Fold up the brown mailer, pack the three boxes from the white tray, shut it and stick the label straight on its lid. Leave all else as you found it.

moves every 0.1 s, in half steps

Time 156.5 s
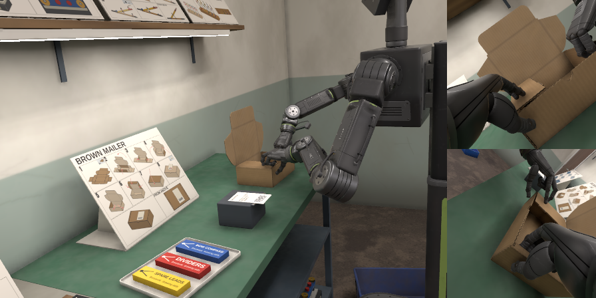C514 R554616660500600501443501417004t511526605i518542602m504544601r491537546l481535543e634549693 L535610614472587541567548444048t513484606i520425608m505422605r492466552l482467548e563589508

L488496489471574473500t500513499i501489497m500498500
L485498487473578479500i501488496m501498500r500500502l500500501
L481498487475576483500t500506499i500490497m501500500l500500501
L477498489481574487500
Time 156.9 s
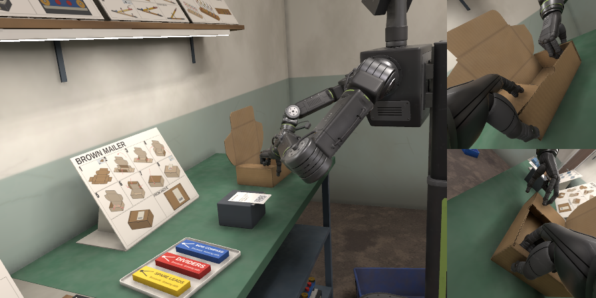C514 R554616660500600501443501417004t511527605i518542602m504544601r491537546l481535543e634549693 L534610612498595532541529414067t513496605i520416606m506417605r492467555l482467549e545570504

L474498493486574489500t500501500i500501500m500506501r500500501l500501501
L470498497490572492500i500507500
L470498503494570494500t500498500i500509499
L476498509498564496500m499505500
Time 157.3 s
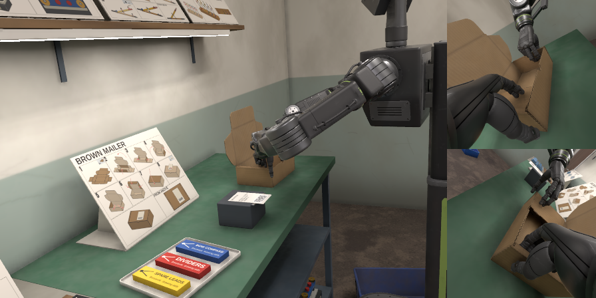C514 R554616660500600501444501417004t511526605i518542602m504544601r491537546l481535543e634549693 L531610611512597523509522403064t513497605i520421607m506420605r492467555l482468550e535556508

L483500515502560496500t500495500i500507499m499505500
L487502517504556496500t500497500i500504500m499505500
L489504518506552498500t500496500i500506500m500505500
L495504516506538498500t500497500m500505500
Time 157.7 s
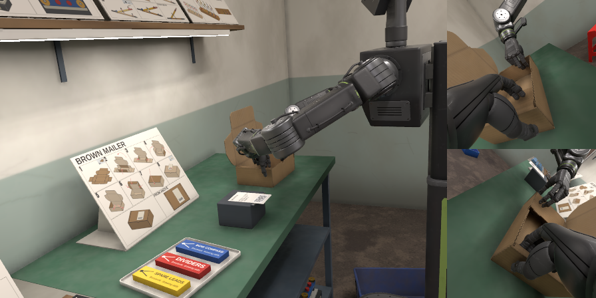C514 R554616660500600501444501417004t511526605i518542602m504544601r491537546l481535543e634549693 L528610613521596518473523407053t513492604i520429605m505425605r492467556l482468550e533559516

L499504514504526498500t500494500m500502500
L501506512504518498500t500494500m500502500r500499498l501499499
L501508512502512500500i500501500r500500498l501499498
L501508512496506504500r500500498
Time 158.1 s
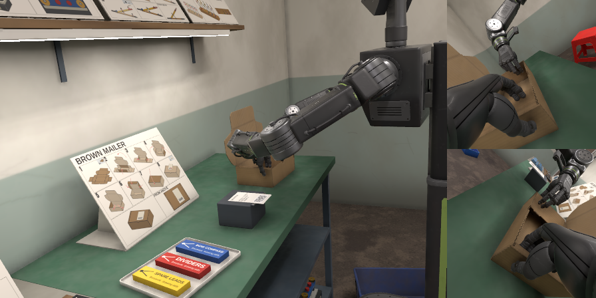C514 R554616660500600501444501417004t511526605i518542602m504544601r491537546l481535543e634549693 L528611615525595518462526411045t513487604i520431605m505427605r492466555l482467549e533561521

L502508510492500506500r500500499
L502506506492498504500
hold
Lt500494499i500505500m500505500
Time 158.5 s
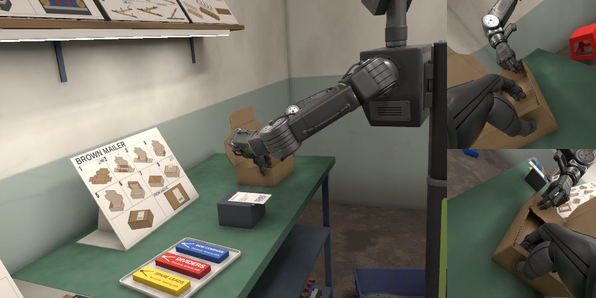C514 R554616660500600501444501417004t511526605i518542602m504544601r491537546l481535543e634549693 L528611616523596514461523411044t513486604i520432605m506427605r492466553l482467548e533560523

hold
Lm500505500r500500499
Lt500493499m500505500
hold
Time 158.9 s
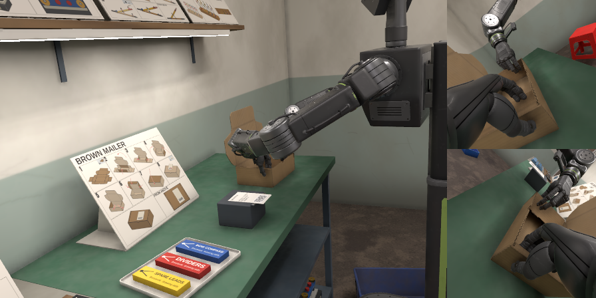C514 R554616660500600501444501417004t511526605i518542602m504544601r491537546l481535543e634549693 L528612616523596514461522411040t513486604i520436605m506430605r492466553l482467548e532560523

Lm500503500
hold
L502502502498500502500t501495500
L502502504497494518500t500498500m500501500
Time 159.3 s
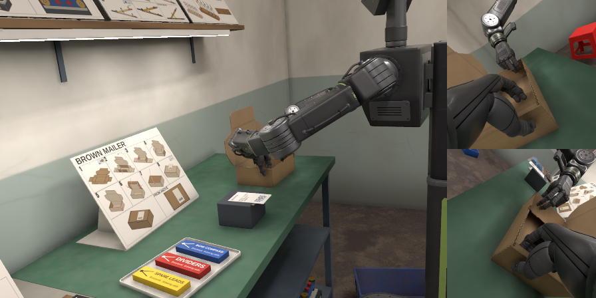C514 R554616660500600501444501417004t511526605i518542602m504544601r491537546l481535543e634549693 L528612616522597513461521411039t513485604i520436605m506431605r492466553l482467548e532560523

L502504504496490534500t500501500i500499500m500499500
L502502506494490536500t500501500i500498500m500498500
L502502504493494524500t500499500i500499500m500499500
L500502504t499500500
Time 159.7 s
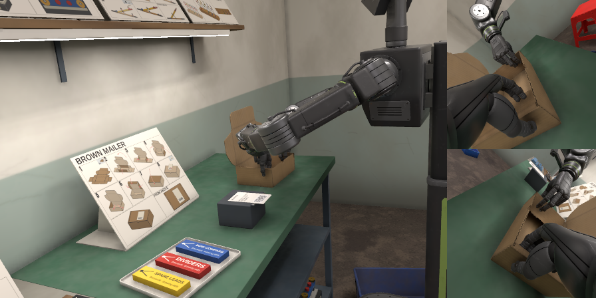C514 R554616660500600501444501417004t511527605i518542602m504544601r491537546l481535543e634549693 L528612616505599511462512408042t513487604i520434605m506430605r492466553l482467548e532557521

L500504502t500500501m499502500r500500503l500501502
L500504502498500502500t500498500m499501500
Lt501493500i499503500m500503500r500500501l500500501
Lt501491499i499504500r500499498l500499499
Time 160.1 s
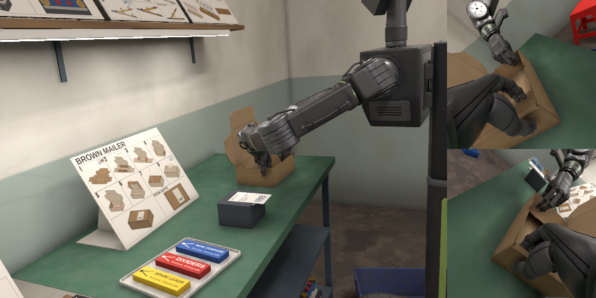C514 R554616660500600501444501417004t511527605i518542602m504544601r491537546l481535543e634549693 L528612616504599510462511408040t513486605i520435605m505431605r492466555l482467549e531557521

Lm500504500r500500497l500500498
L500504502i500504499m500504499r500500498l500500498
Lt500491498i500505499
L500504500t500489498i500505499m500504499
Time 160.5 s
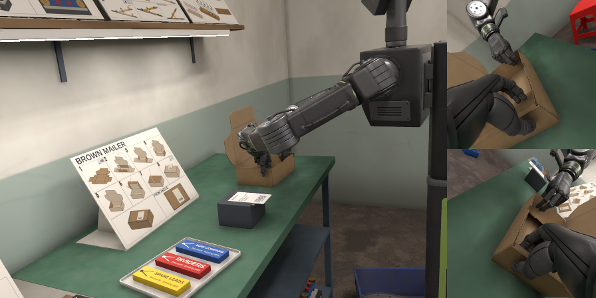C514 R554616660500600501444501417004t511526605i518542602m504544601r491537546l481535543e634549693 L528613616504599510462511408037t513485604i520438605m506434605r492466552l482467547e531557521

L500506500t500488498i500505500
L500508500490500504500t501487498m500504500r500499499
L500510502480500507500t501486497i499506499m500504499l500499499
L500512502471500511500t501485497i499507499m500505499
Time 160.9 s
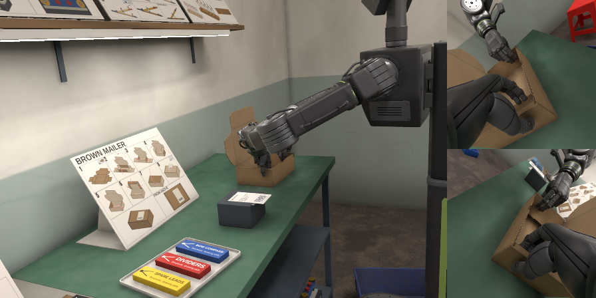C514 R554616660500600501443501418004t511526605i518542602m504544601r491537546l481535543e634549693 L528613616502600506462506408031t513481604i520439605m506436605r492466552l482467547e531556522

L500512502467500512500t501485497i499508499m499506499
L500510502467500514500t501484496r499500499
L500510500469500515500t501484496i500508498m500506499e488480541
L498508500473500513500t502483496i500508498m500506499l500500499e490480536
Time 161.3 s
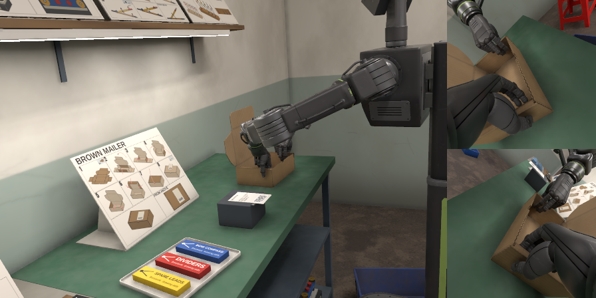C514 R554616660500600501444501417004t511526605i518542602m504544601r491537546l481535543e634549693 L527615615494599486462485409021t512477603i520444605m505441604r491465551l482466546e529554528

L498506500478500509500t502482496i499509498m500506499r500500499
L498504498484500505500t502482495i499508498m500506499
L498504498t502481493i499509497m500507498
Lt502479493i499511497m500509498r500499499l501500499
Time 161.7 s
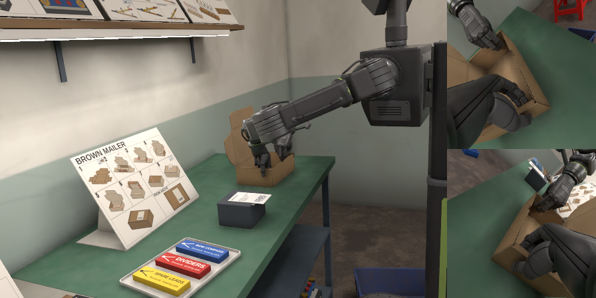C514 R554616660500600501444501417004t511527605i518542602m504544601r491537546l481535543e634549693 L527615614491597479463477410018t513474604i520446604m505442604r491465550l482466545e528551532

Lt502478492m500509497
Lt502477491i498511497m499510497
Li498512496r500500499
Lt502476490i498513496m499511497
Lt503475489i498513495m500512496l500499499
Lt503474488i498514495
Lt503473488m500513496r500499499
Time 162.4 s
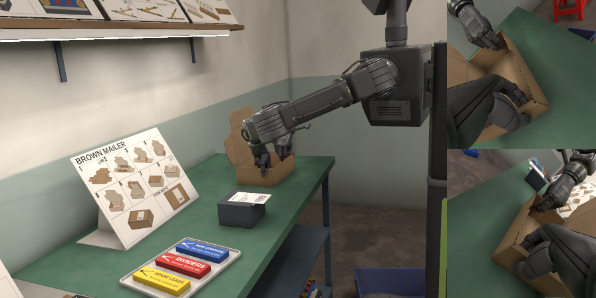C514 R554616660499600501444501417004t511527605i518542602m504544601r491537546l481535543e634549693 L527615614491597479463477410017t512474604i519447605m505442604r492465549l482465544e528551532

Lt503472487i498515495m499513495
Lt503471486i498515494
Lt504470485m499514495r500500499l500500499
hold
